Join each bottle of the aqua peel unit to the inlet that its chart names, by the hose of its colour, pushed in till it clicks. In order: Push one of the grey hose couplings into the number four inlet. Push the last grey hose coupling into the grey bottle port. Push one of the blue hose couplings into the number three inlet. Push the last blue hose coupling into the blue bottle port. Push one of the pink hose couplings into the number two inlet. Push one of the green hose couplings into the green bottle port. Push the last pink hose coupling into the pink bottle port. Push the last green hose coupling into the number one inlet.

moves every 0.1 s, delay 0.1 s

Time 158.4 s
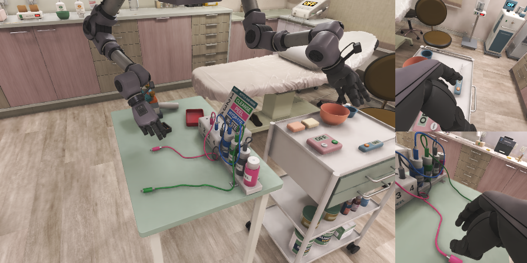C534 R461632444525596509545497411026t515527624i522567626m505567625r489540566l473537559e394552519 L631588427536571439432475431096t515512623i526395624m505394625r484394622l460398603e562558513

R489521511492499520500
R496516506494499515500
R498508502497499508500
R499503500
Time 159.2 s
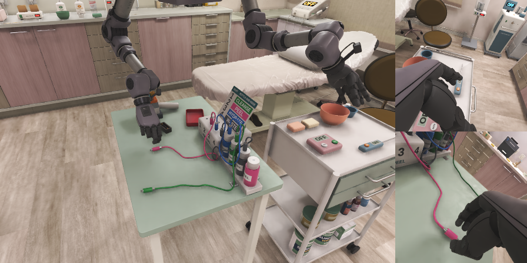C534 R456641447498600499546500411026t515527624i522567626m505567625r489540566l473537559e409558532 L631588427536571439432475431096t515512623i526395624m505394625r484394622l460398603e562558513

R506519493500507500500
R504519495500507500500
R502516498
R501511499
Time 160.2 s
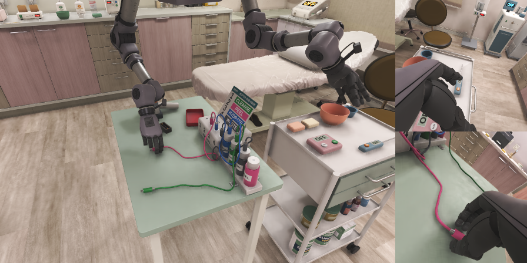C534 R458650444499600499538500407025t515526625i522566626m505566625r489540566l473537559e416564530 L631588427536571439432475431096t515512623i526395624m505394625r484394622l460398603e562558513

R499502500t500507500i499494500m500495500
Ri499494499m500495500
R499502499t499507499i499494499m500495500
Rt499509499i499494500m500495500
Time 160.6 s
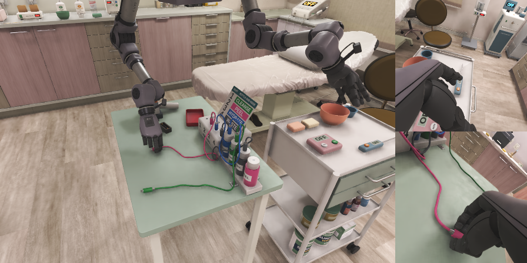C534 R458650445498600500538500407015t516528626i521558625m505559625r489540566l473537559e416563530 L631588427536571439432475431096t515512623i526395624m505394625r484394622l460398603e562558513

Rt499509499m500495500
Rt500504499i500500499m500499500
Rt501518494i500493497m500494497r500500499l500500499
Rt503532486i499487493m500487492r500500497l500500497
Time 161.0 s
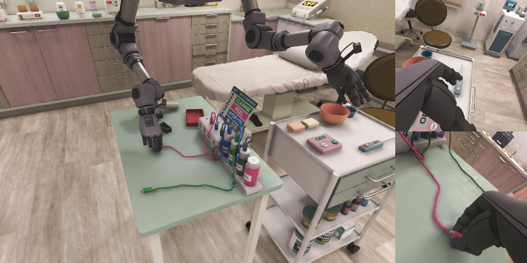C534 R458650444498600500538500407011t515530625i521556625m505557626r489540566l473537559e416563530 L631588427536571439432475431096t515512623i526395624m505394625r484394622l460398603e562558513

Rt505541479i498481491m500483489
Rt505539481m500483490r500500497
Rt505539481i498480491m500482490r500500497l500500498
Rl500500498
Rr500500497l500500498
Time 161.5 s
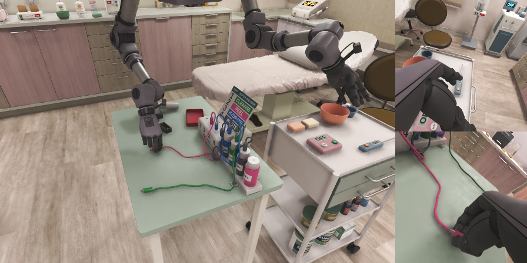C534 R458650444499600499538500407008t515533624i521556625m505556625r489540562l473537556e416563530 L631588427536571439432475431096t515512623i526395624m505394625r484394622l460398603e562558513

Rr500501497l500501498
R500498500
R500492499r500501497l500501498
R502483497501501498500
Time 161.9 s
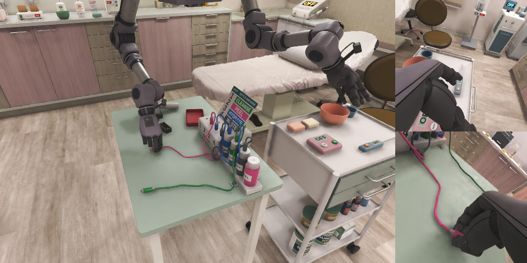C534 R458649444498600499538500407008t515533624i521556625m505556625r488541558l473538553e415563530 L631588427536571439432475431096t515512623i526395624m505394625r484394622l460398603e562558513

R505473495502501493500
R511466490505500488500t506538481r500501499l500501499
R519461482507500483500
R528461476508501480500
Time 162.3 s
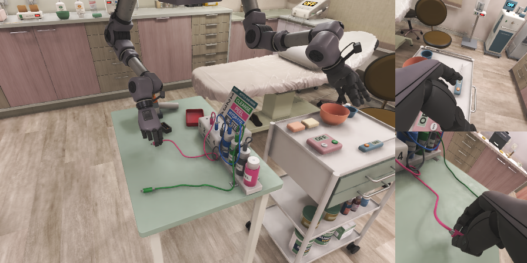C534 R461639442509600503537500407008t515533624i521556625m505556625r488542556l473539552e409560528 L631588427536571439432475431096t515512623i526395624m505394625r484394622l460398603e562558513

R534466474509501479500
R538471472509500478500
R539475470509500478500
R540479469509501478500
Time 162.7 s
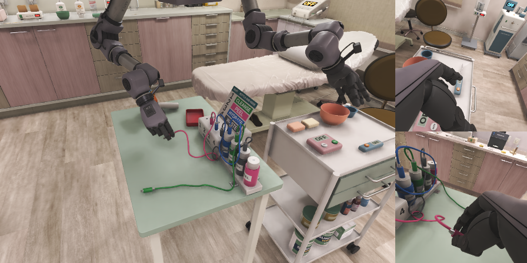C534 R476624431539591515536500407008t515533624i521556625m505556625r488543556l472539552e401560511 L631588427536571439432475431096t515512623i526395624m505394625r484394622l460398603e562558513

R542484469508501479500
R544486469508501479500
R545489470509501478500
R545491470509501478500
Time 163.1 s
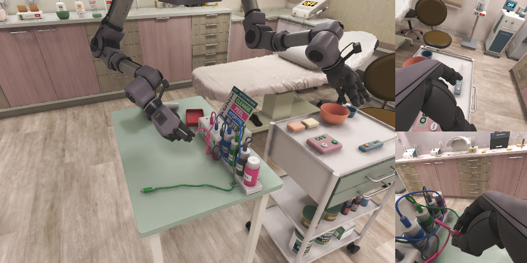C534 R495615418565572525535500406008t515533624i521556625m505556625r488543556l472539552e408566495 L631588427536571439432475431096t515512623i526395624m505394625r484394622l460398603e562558513

R546493469508501479500
R547496470508501479500
R548500471509501479500t507538481i498479490l500501499
R546503474509501479500
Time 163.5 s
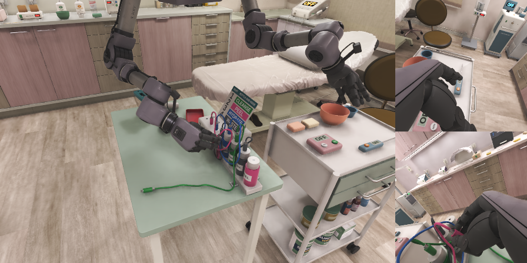C534 R516611405584544531535501406008t515533624i521556625m505556625r488543556l472539552e425572481 L631588427536571439432475431096t515512623i526395624m505394625r484394622l460398603e562558513

R542505479509501479500
R534507484508501481500
R528509489506501485500
R522508494504501491500
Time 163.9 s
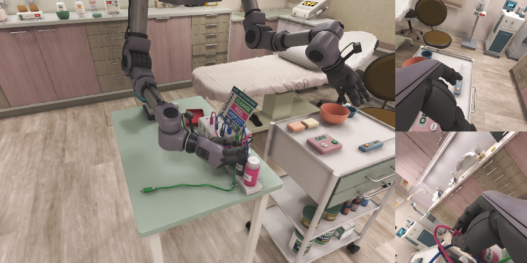C534 R534611396593511534534502406008t516533625i521556625m505556625r488543556l472540551e445572466 L631588427536571439432475431096t515512623i526395624m505394625r484394622l460398603e562558513

R514508498
R507506501
R502503501
hold
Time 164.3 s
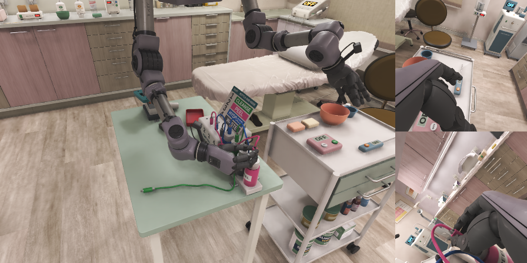C534 R541614394594502534534502406008t516533625i521556625m505556625r488543556l472540551e455569460 L631588427536571439432475431096t515512623i526395624m505394625r484394622l460398603e562558513

R500501500500500500500
hold
hold
R501502499497500499500
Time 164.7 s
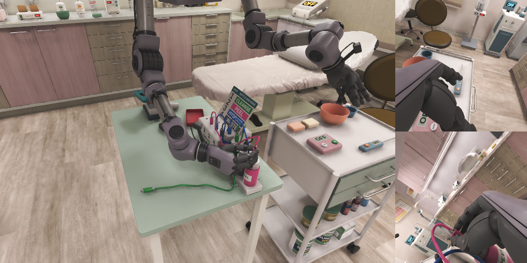C534 R541614394594502534534502406008t516533625i521556625m505556625r488543556l472540551e455569459 L631588427536571439432475431096t515512623i526395624m505394625r484394622l460398603e562558513

R501503498495500497500
R501503498496500497500
R500503499
R500504501
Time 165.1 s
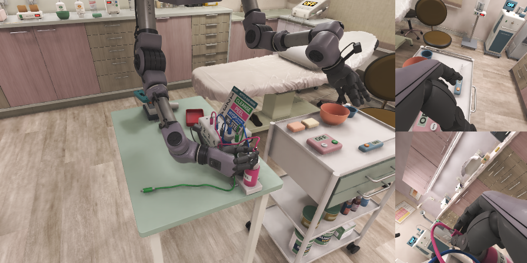C534 R541615393594501534534496406008t516533625i521556625m505556625r488543556l472540551e459566454 L631588427536571439432475431096t515512623i526395624m505394625r484394622l460398603e562558513

R500504501
R500503500t504538481i498478489m500483490
R500504501
R499505502
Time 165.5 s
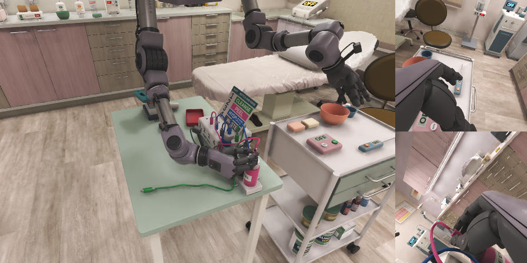C534 R541616394594501534534496406008t517533625i521556625m505555625r488543556l472540551e460565453 L631588427536571439432475431096t515512623i526395624m505394625r484394622l460398603e562558513

R499505503500500501500
hold
hold
hold
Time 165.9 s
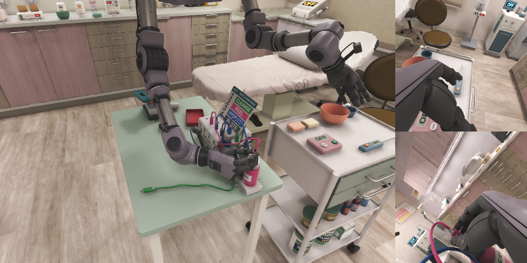C534 R541617394594501534534496406008t517533625i521556625m505555625r488543556l472540551e461564452 L631588427536571439432475431096t515512623i526395624m505394625r484394622l460398603e562558513

R498507504
R497509506
R496510507
R496512508
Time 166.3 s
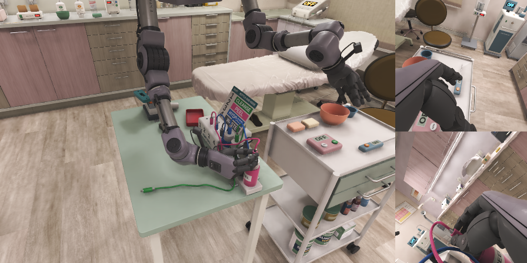C534 R541617394594501534534495406008t517533624i521556625m505556625r488543556l472540551e462564452 L631588426536571439432475431096t515512623i526395624m505394625r484394622l460398603e562558513

R496513509t503537482
R496513510t503538481i498480491e508493492
R495513510e503499498
R495513511e495506507
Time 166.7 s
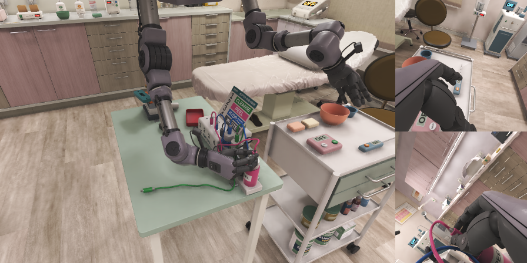C534 R541618394594500534533494406008t517535624i521557626m505557625r488543556l472540551e465561448 L631588426536571439432475431096t515512623i526395624m505394625r484394622l460398603e562558513

Re494507508
hold
hold
hold
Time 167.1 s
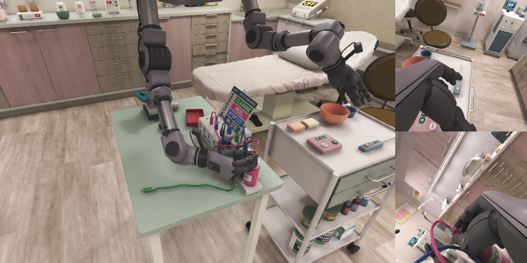C534 R541619395594500533533495406008t517537624i522559626m505559626r488543556l472540551e464562449 L631588426536571439432475431096t515512623i526395624m505394625r484394622l460398603e562558513

R497507507
R498504505
R499501503
R500499501
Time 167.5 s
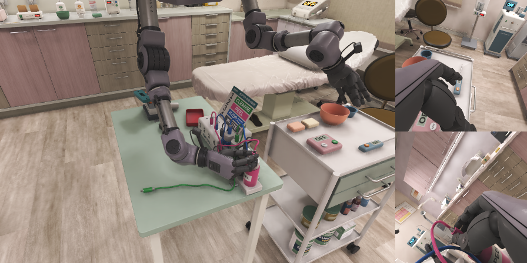C534 R541619395594501533533495406008t516537624i521559626m505559626r488543556l472540551e462564451 L631588426536571439432475431096t515512623i526395624m505394625r484394622l460398603e562558513

R500499501
hold
hold
R499500501t504527488i499482493m500484492
R499501500t501510497i499494498m500494498
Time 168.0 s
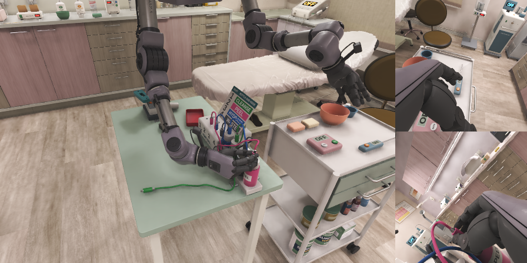C534 R541618395594502533534496406008t515537624i521559626m505559626r488543556l472540551e461565453 L631588427536571439432475431096t515512623i526395624m505394625r484394622l460398603e562558513

Rt500499500i500501500m500501500
hold
R498501501i500501500
R497500500t500500499i500501500m500500499
